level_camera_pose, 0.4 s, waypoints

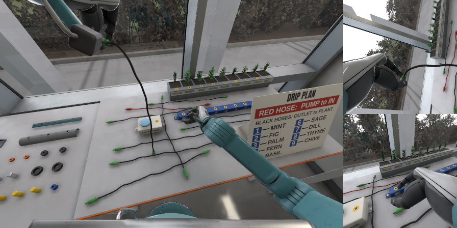R 72 450 361, -61 71 36, 51 1 86, 19, tips 15 23 124, 16 70 125, 6 44 75. L -142 98 288, -36 83 43, -40 28 -87, 2, tips 15 -35 124, 16 -59 126, 7 -45 62. Base. Head 0 50. Camera 556, 0 77 64, 100 0 0
R518612340439571536551501586019t500500500i500500500m500500500 L464524322464583543460528413002t500500500i500500500m500500500 B500500500 E500500

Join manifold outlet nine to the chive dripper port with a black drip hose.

R503625311430571508511500599018 L465525322464583543460528413000t501492498i501508498
